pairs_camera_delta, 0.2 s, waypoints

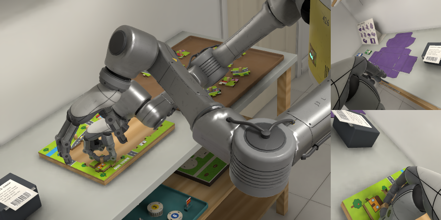R -181 144 1589, 8 85 52, -97 -4 22, 0, tips 18 39 122, 19 63 124, 7 48 74, -11 44 66. L -151 73 1169, 10 85 52, 93 -27 25, 104, tips 9 10 133, 25 -112 135, 6 -113 135, -11 -113 131. Base. Camera 1764, -10 -85 -52

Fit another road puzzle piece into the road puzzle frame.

R: position x=+0 y=+3 z=+2 grip=-1 thumb thumb_x=+0 thumb_y=+3 thumb_z=-1 index index_x=+0 index_y=-4 index_z=-1 middle middle_x=+0 middle_y=+0 middle_z=+0 ring ring_x=+0 ring_y=+0 ring_z=+0 | L: position x=+0 y=+0 z=+0 rotation rx=-0.1 ry=+0.0 rz=+0.0 | base forward=+0 left=+0 turn_left=+0.0
